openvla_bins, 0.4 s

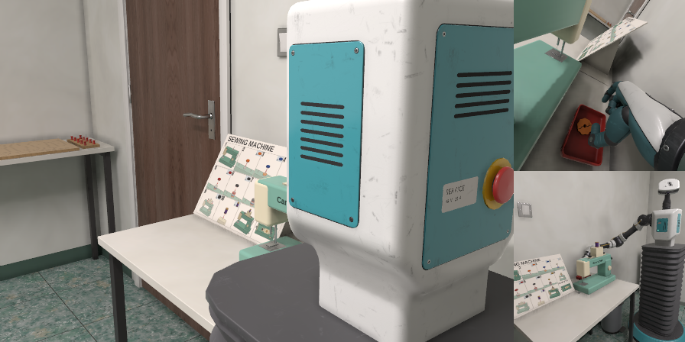R 278 172 1266, -21 93 31, -54 -37 76, 30, tips 16 16 107, 16 78 107, 7 44 74, -10 40 65, -21 39 60. Base. Camera 559, 1 -97 -24

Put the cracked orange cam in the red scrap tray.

107 59 110 128 128 128 80 128 128 128 128 128 128 128 128 128 128 128 128 128 128 128 128 128 128
